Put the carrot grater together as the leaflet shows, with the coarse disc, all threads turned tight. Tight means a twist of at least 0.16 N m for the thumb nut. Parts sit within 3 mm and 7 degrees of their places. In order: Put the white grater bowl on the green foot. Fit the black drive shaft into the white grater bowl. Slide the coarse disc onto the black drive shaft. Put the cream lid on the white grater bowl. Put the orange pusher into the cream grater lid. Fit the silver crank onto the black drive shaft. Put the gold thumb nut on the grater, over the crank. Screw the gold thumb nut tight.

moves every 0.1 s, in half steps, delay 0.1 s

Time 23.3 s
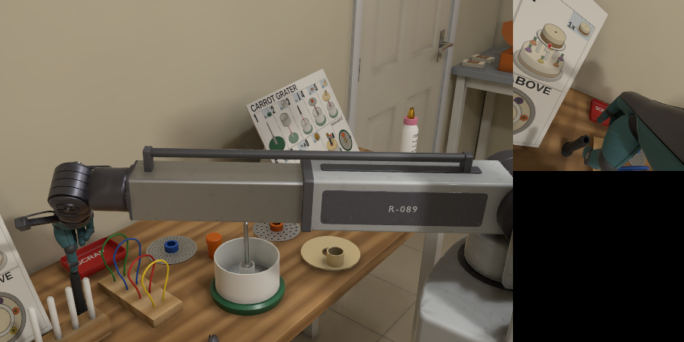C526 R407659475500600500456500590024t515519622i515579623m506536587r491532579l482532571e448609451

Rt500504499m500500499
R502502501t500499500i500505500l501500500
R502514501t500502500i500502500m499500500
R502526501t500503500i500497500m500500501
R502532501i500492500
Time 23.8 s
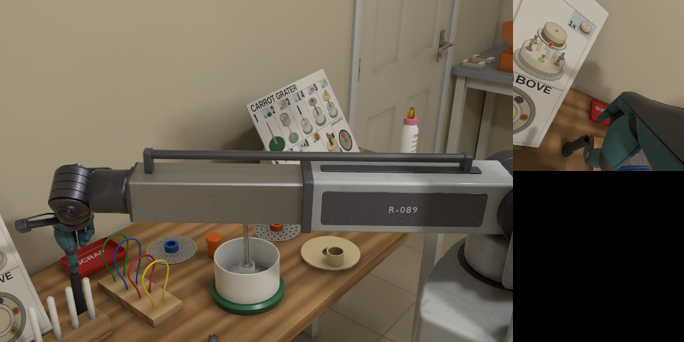C526 R407661474500600500456500590024t515520622i515582623m506536586r491531578l482532570e448610451

R502532501t500504500i500492500
R500524503i500493500
R500514503t500503500i500492500
Rt500503500
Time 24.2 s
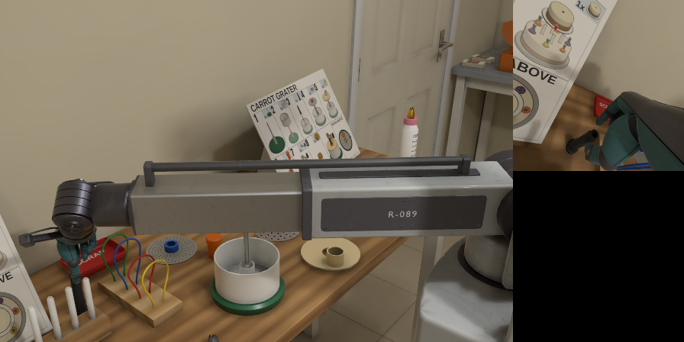C526 R407667474500600500456500590015t515525622i515573623m506536587r491531578l482532570e448616451

Rt500504499i501493499m500500499r500500499
R500500503t499500500i500499500
Rt499500500i500499500
Ri499503500
Rt500503500i500499500
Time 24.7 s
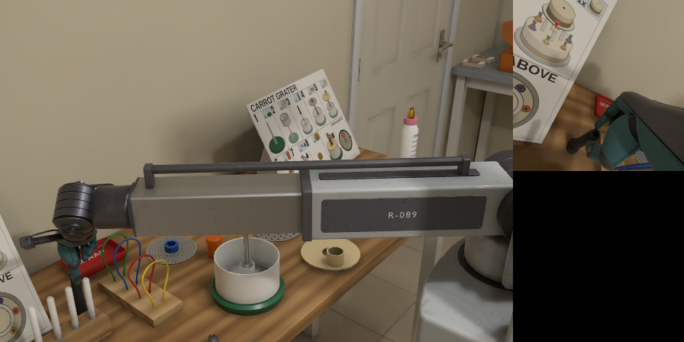C526 R407668474500600500456500590009t515527622i515567623m506536586r491532578l482532570e448617451

R502502501t500505500i500496500
Rt500505500i500497500m500500501
R500500503t500505500i500496500
Rt500504500i501495499
Rt500504500
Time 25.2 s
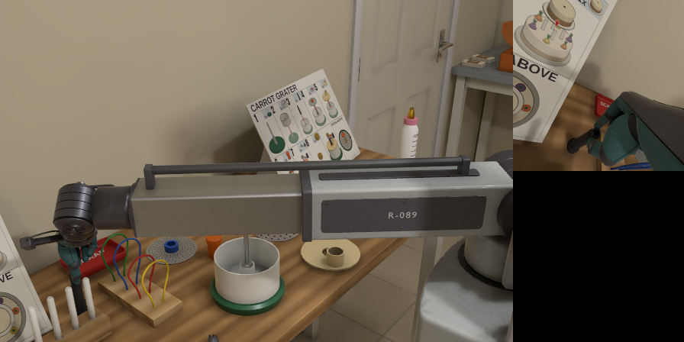C526 R407668474500600500456500590002t515533622i516564622m506536587r491532578l482532570e448617451

Rt500502499i500498500
R500496503t501507497i501494499m500499498r500499498l501500499
R500486503t502512495i502488497m500498496r500499496l501499496
R502472501t501513495i502487496m500498496l502499496
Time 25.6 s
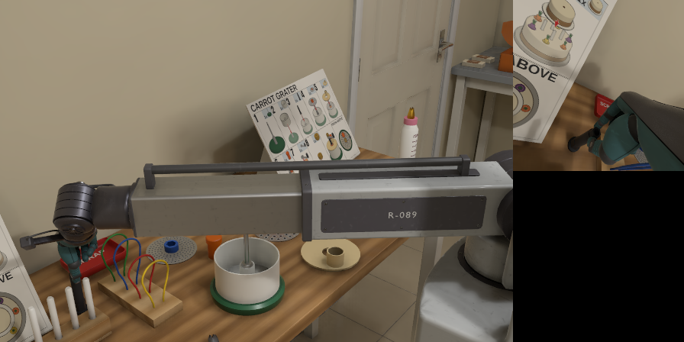C526 R407668474500600500456500590000t515534622i516562622m506536587r491531578l482532570e448617451

R502458501t501513495i502486496m500498496r500499496l502499496
R500458503m500498496r500499496l502500496
R499474502m500498496r500499496l501499496
Rm500499496r500499496l501499496
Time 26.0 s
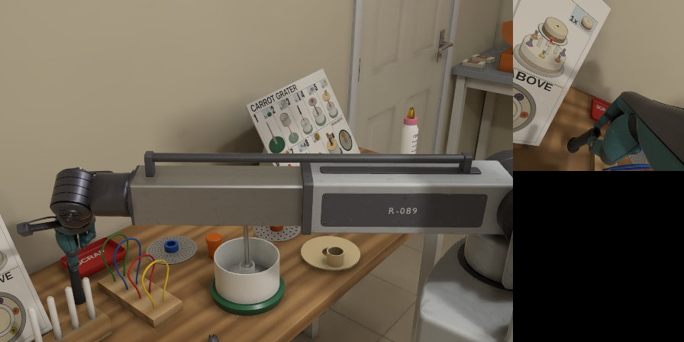C526 R407660474500600500456500590000t515535621i516561622m506534582r491530574l483531564e448610451

Rm500499496r500499496l501500496
Rm500499496r500499496
R504492505m501499496r500499496
R506472512m501499496r500500496l500500498
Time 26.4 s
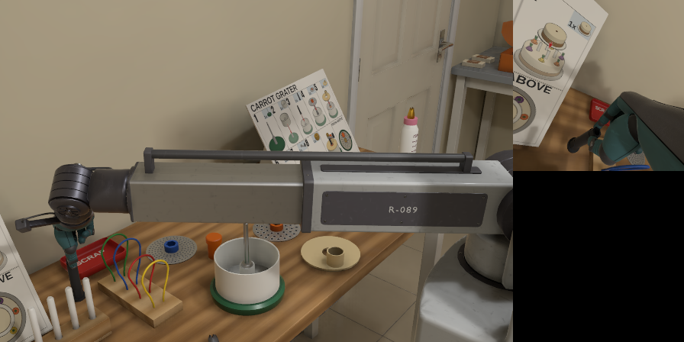C526 R407659474500600500456500590000t515535621i516561622m506532577r492529569l484530559e448609451

R509444517
R515412527m500500497r500500496l500501499
R520390536
R524380541
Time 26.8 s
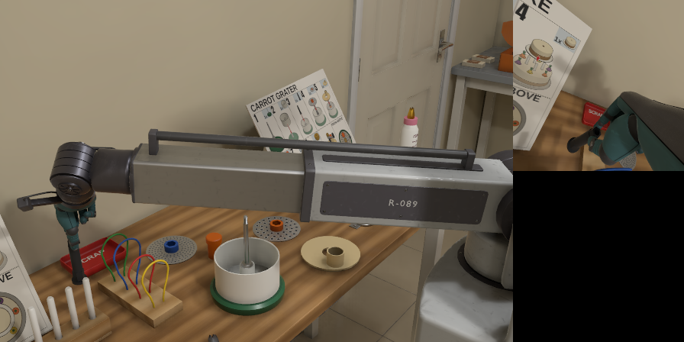C526 R410644479500600500456500590000t515535621i516561622m507531572r492529566l483531557e451594456

R525392542m500501498r500500497
R523420536
R518450529
R511478516
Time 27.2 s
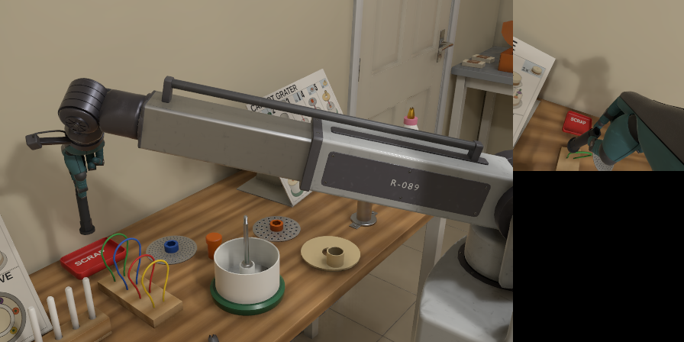C526 R415624486500600500456500590000t515535621i516561622m507532570r492528564l483531556e455578462

hold
R499500502
hold
hold
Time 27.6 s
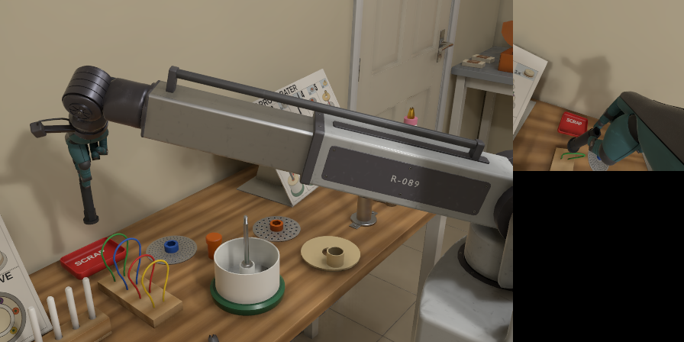C526 R415622487500600500456500590000t515535621i516561622m507533570r492528564l483531556e456578462

hold
B496499500
B486497500
B474495500
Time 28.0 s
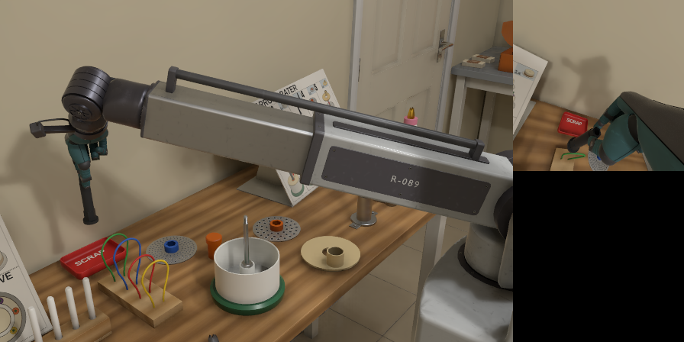C526 R415623487500600500456500590000t515535621i516561622m507533570r492528564l483531556e456578462

B463492500
B453490499
B446488499
B441487500
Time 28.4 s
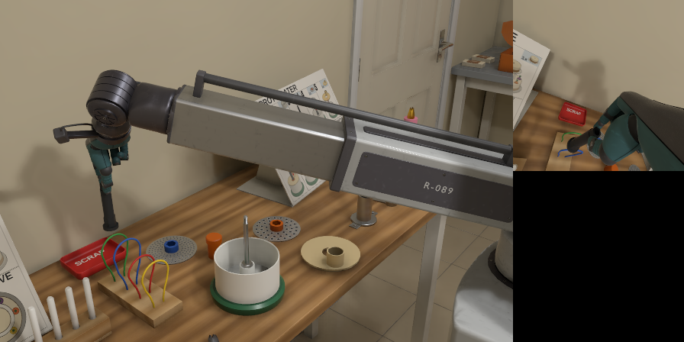C526 R429623480500600500456500590000t515535621i516561622m507533570r492528564l483531556e470577455

B438487500
B439488499
B442488499
B448489500
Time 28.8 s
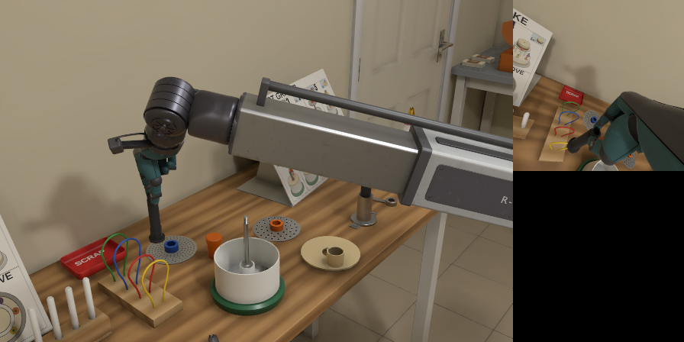C526 R454622468500600500457500590000t515535621i516561622m507533570r492528564l483531556e494578443

B456490500
B466492500
B477495500
B489498500
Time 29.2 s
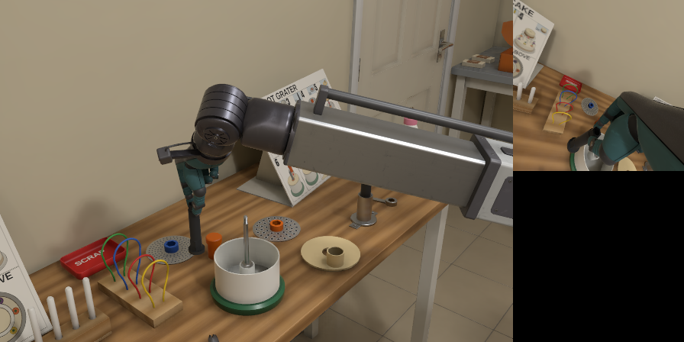C526 R472622459500600500457499590000t515535621i516561622m507533570r492528564l483531556e512578434

hold
hold
hold
Rt502513496
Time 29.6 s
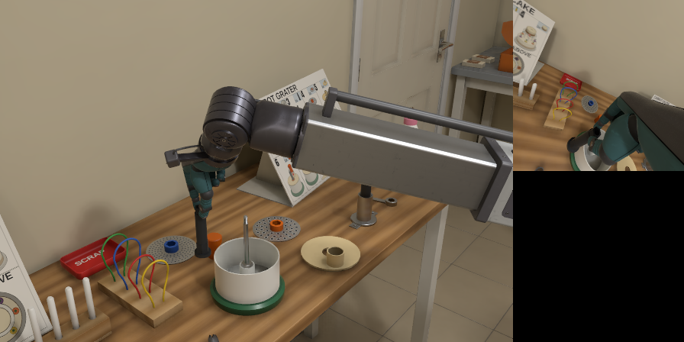C526 R474623458500600500457500590000t515535621i516561622m507533570r492528564l483531556e514578433

hold
hold
hold
R513496523
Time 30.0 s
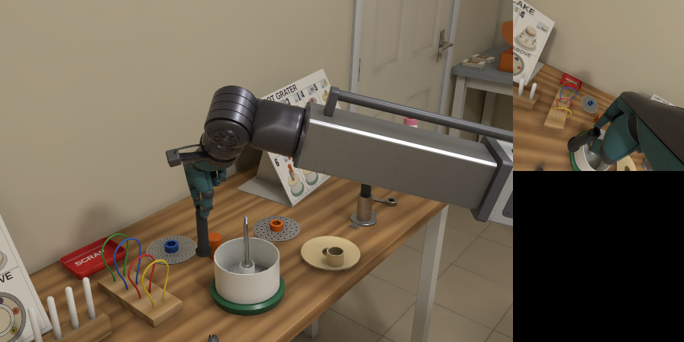C526 R474622458500600500457500590000t515535622i516561622m507533570r492528564l483531556e514578432

R529492548
R545486575
R558484598502502501500
R563482604
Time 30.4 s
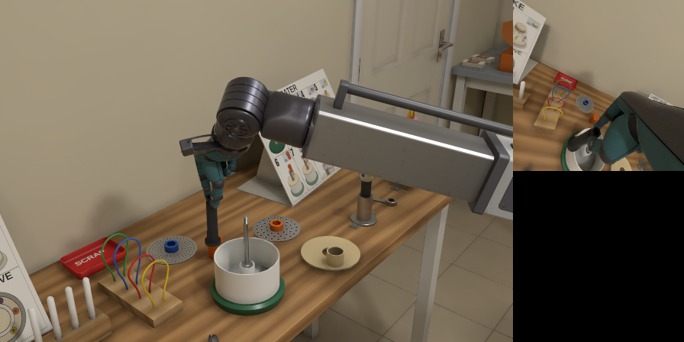C526 R480621467500600500457500590000t516535622i516561622m507533570r492528564l483531556e520576440

R558484598502500501500
R540494569
R524506538
R508508516
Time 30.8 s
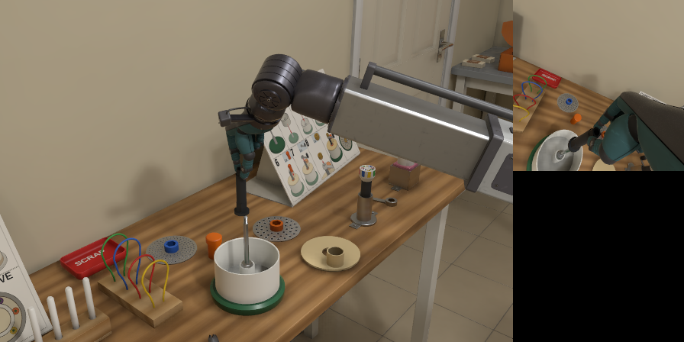C526 R492618486499600501457499590000t516535622i516561622m507533570r492528564l483531556e531575456

hold
hold
hold
R502506504
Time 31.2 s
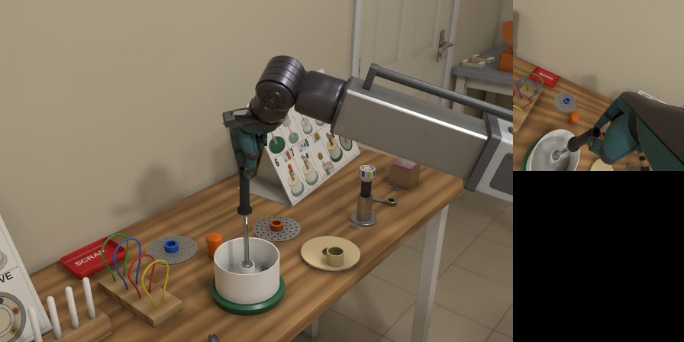C526 R493619488499600501457498590000t516535622i516561622m507533570r492528564l483531556e532576458

R502514504499500502500
R500516503
R500516503
R500516503
